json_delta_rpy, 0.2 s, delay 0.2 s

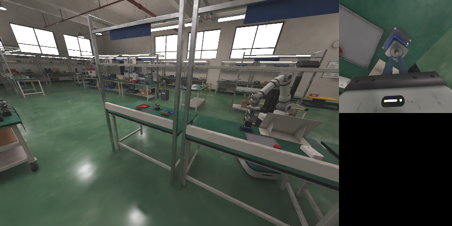R 222 -452 997, 1 0 -100, -96 -28 -1, 14. Base. Camera 1557 -1317 1492, -93 -8 -37, -10 99 3

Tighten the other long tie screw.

{"arm": {"position": {"x": 3.9, "y": -9.7, "z": 0.8}, "rotation": {"roll": 0.1, "pitch": 0.0, "yaw": 8.4}}}
